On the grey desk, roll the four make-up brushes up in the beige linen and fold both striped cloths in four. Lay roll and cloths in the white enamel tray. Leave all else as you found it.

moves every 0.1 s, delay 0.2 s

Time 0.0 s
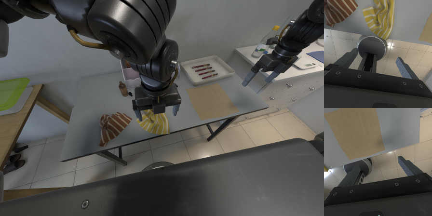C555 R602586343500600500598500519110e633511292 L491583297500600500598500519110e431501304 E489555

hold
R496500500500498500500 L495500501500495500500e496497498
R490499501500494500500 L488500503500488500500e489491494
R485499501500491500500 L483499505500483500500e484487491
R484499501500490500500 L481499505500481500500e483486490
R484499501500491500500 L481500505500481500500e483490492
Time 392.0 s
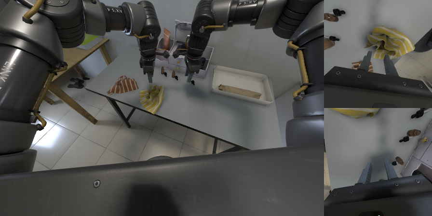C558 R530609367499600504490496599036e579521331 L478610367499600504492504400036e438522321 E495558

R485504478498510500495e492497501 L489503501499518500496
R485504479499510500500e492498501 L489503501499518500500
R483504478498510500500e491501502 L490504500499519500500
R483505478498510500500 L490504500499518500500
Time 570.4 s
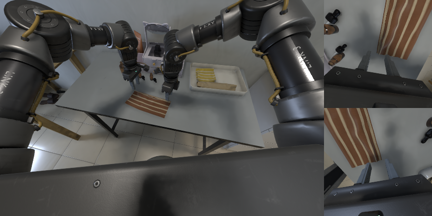C558 R505626347499600497540503591040e556523334 L454626368499600497460496409040e421533323 E495558

R493496508501482500500 L495496470501482500500
R492497507501482500504e487493497 L496496471501482500504
R493498508501482500500 L497497472501482500500
R493498508501482500500 L499498473500483500500
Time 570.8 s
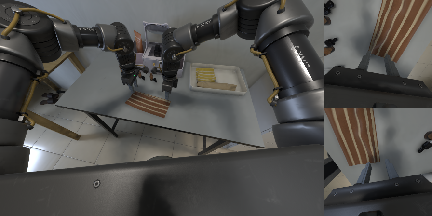C558 R503625349499600497522503597040e554522334 L452625359499600498478498403040e413532322 E495558

R492498507501482500500 L500498475500482500500e484495495
R492498506501482500500 L501499477500482500500e492490496
R492498506501483500500 L501499479501482500500e492492496
R492499505501482500504 L503499480501482500504e491497497
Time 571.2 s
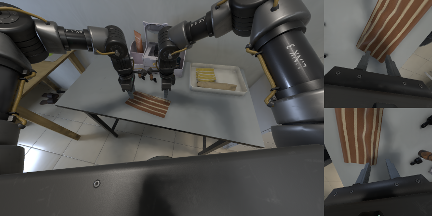C558 R499624352500600499497501600044e548520332 L452624349500600499502499400044e405532320 E495558

R491500505501482500500e490501499 L503499484500482500500
R490499504501482500500e491501499 L504499487500482500500
R490500503500483500500e492505500 L506500489500483499500
R490500503500483500500e494507501 L507500490501483499500
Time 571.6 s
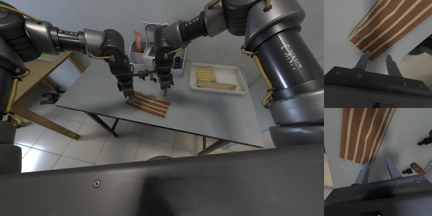C558 R496624355500600500472500596048e544520331 L453624341500600500528500404048e402530319 E495558

R490500502499483501500 L507500491501482499500
R489500502499482501500 L508501492500482499500e505499501
R489501503499482501500 L508501492500483499500e506492500
R489501502500483501500e490504499 L509500492501483499500
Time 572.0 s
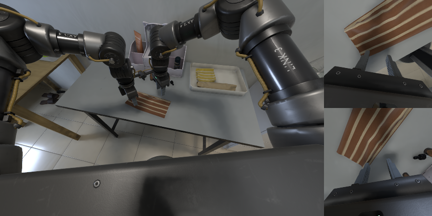C558 R492624355500600499450501586048e541522332 L456624337501600501551500414048e402531319 E495558

R489501502500483501500e491507500 L510500492501482499500
R489501502499483501500e490505499 L510501493501483499500
R488501502499483501500e488504498 L511502493500483499500
R488501502499482501500e488504498 L511502493500483499500
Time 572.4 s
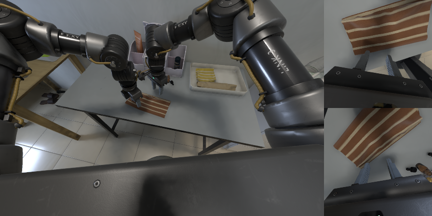C558 R487624357499600498430501571048e537523331 L459624334502600502570500429048e404530320 E495558

R488502501499482500500e489509499 L512502493501482500500
R488502501500482500506e489512500 L512502494501482500506
R487503500500483501500e490512500 L513503495501482499500
R488503501499484501500e490510499 L513502496501484499500
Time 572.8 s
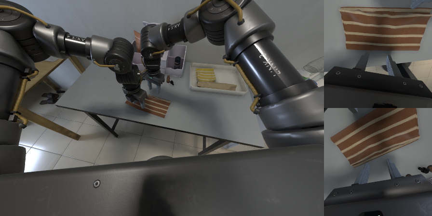C558 R482625357499600496414501551048e532525330 L464625332502600504586501448048e407531321 E495558

R492502500499490501500 L509501497500490499500
R497500500500496500500 L504500498500496500500
hold
L500500500
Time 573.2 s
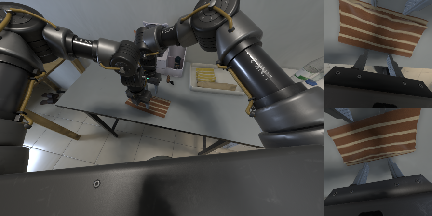C558 R478626357498600495406500535054e528529330 L468625330502600505594500465054e411533322 E495558

R500500500
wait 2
Le501493499
Le505484498
Le509477497
